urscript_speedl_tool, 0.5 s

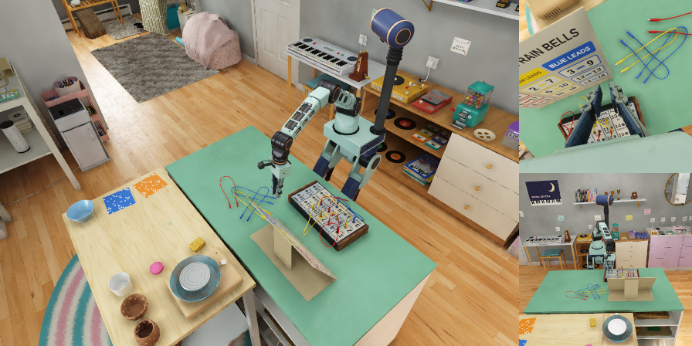R 11 1111 1049, -11 99 -6, -46 0 89, 19. Base. Camera 1342, -4 68 73, 100 6 0

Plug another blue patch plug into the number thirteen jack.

speedl(in_tool([0.119, 0.114, 0.061, 0.15, 0.30, -0.63]), a=5)
rq_move(221)
set_base([0.000, 0.000, 0.000])
